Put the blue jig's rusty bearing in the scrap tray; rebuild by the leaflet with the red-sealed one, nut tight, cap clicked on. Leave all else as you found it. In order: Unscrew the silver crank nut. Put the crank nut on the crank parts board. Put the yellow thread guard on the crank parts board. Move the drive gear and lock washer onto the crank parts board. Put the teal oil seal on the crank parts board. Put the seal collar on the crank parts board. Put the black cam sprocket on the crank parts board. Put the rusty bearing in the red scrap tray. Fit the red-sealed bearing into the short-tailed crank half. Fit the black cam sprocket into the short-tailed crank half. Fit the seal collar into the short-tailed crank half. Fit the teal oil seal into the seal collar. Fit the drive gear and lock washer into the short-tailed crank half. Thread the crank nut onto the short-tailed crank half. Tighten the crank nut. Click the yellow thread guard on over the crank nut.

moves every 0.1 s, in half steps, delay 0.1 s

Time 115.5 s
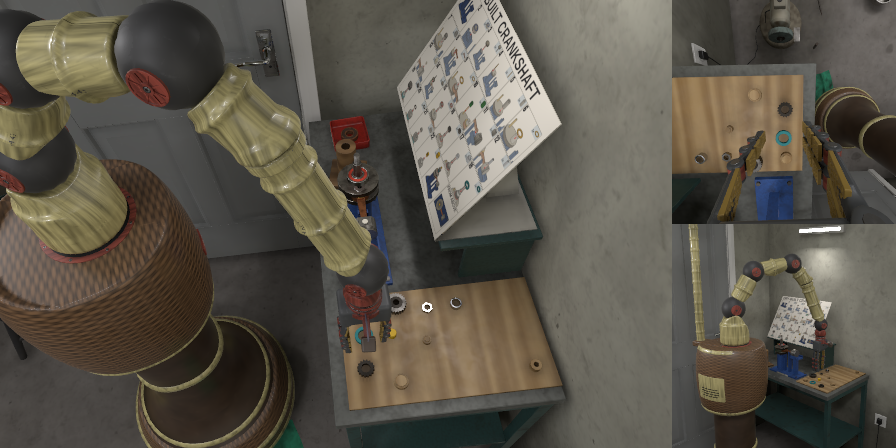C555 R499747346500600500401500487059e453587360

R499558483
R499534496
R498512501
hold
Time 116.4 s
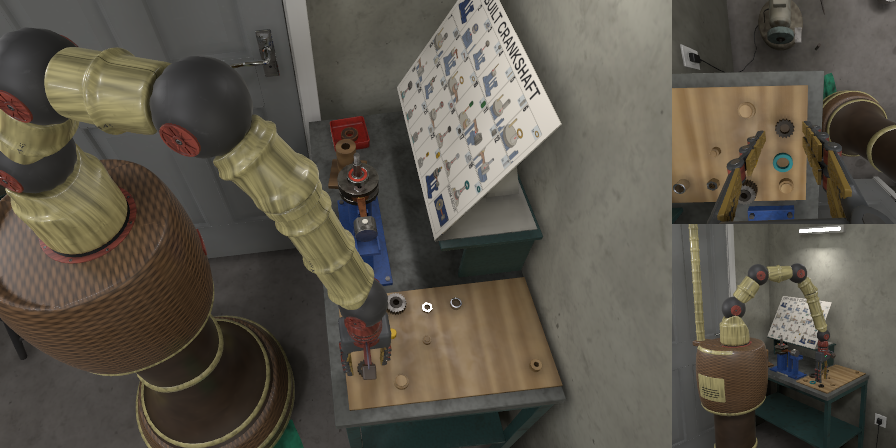C555 R499758342500600500401500487059e456594357

R498496504
hold
hold
hold
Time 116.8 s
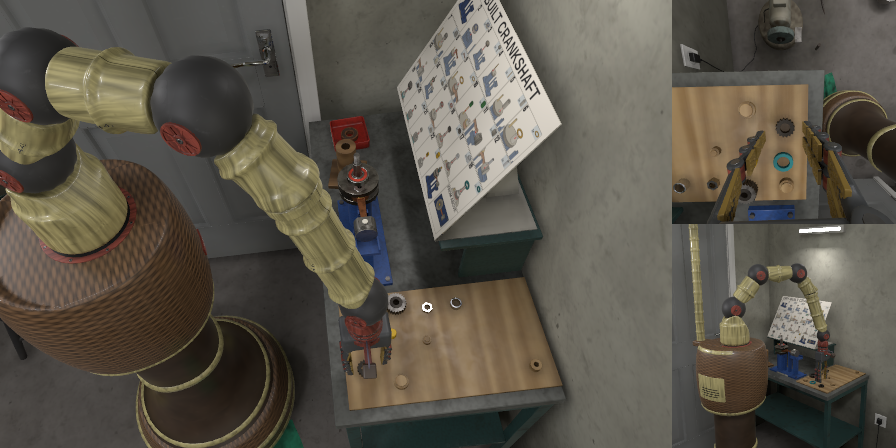C555 R499758343500600500401500487059e456594358

R497522500500500500491
R494544499
R493550501
R497536500
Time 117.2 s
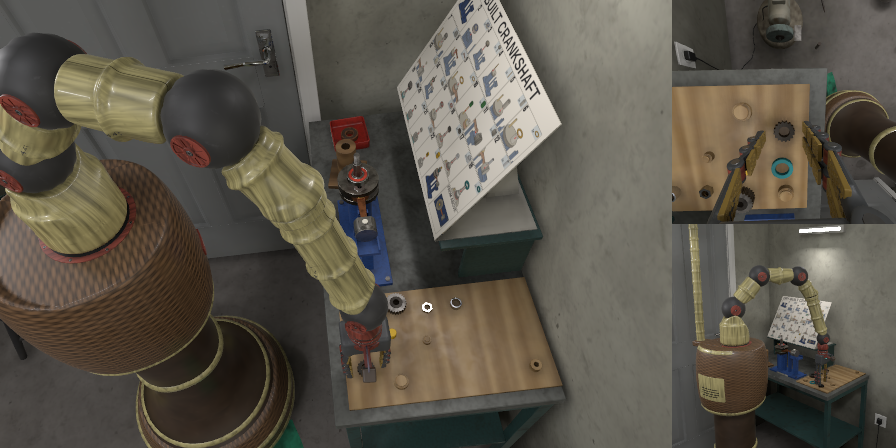C555 R499764343500600500401500487057e458598357

R497518503
hold
hold
hold
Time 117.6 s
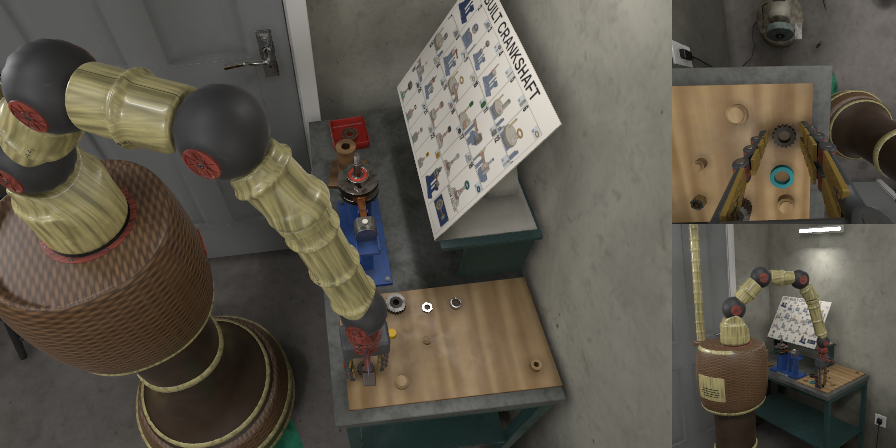C555 R499768343500600500401500487050e459602357

hold
hold
R497496500500500500481
hold
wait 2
